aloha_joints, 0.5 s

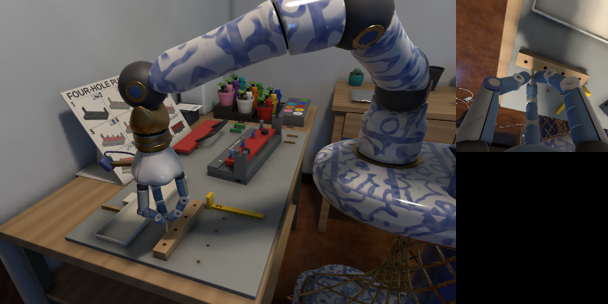R joints -69 57 -50 73 44 69 118, 484 379 99, 0 0 -100, -20 -98 0, 8, tips 0 -12 146, 12 6 146, -10 6 146. Torso joints 521. Base. Camera 209 743 453, 32 -83 -45, -94 -34 -3
[-1.199, 1.001, -0.877, 1.281, 0.769, 1.203, 2.054, 0.06, 0.000, -0.012, 0.146, 0.012, 0.006, 0.146, -0.010, 0.006, 0.146, 0.521, 0.000, 0.000, 0.000]

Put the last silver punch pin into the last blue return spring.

[-1.222, 0.793, -0.992, 1.628, 0.717, 1.138, 1.912, 0.00, 0.000, -0.003, 0.142, 0.000, 0.000, 0.139, 0.002, -0.002, 0.138, 0.521, 0.000, 0.000, 0.000]
